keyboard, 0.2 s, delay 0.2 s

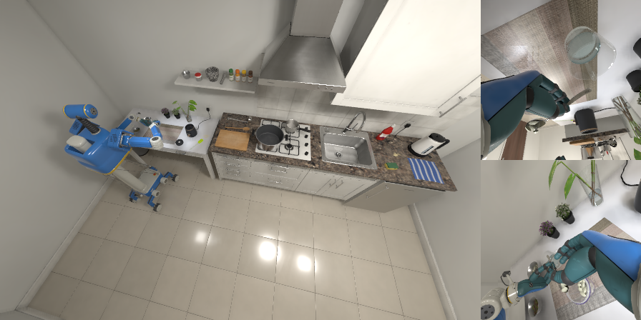R -1037 1319 1359, -84 28 47, 54 50 67, 26, tips 15 26 125, 24 67 126, 6 68 125. L -1118 1430 1458, 99 2 13, -2 -96 29, 0, tips 16 -41 124, 23 -53 125, 8 -53 126. Base. Camera 1569, -2 85 53, 100 2 0

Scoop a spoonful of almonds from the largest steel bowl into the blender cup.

L> r4 s1 i8 j3
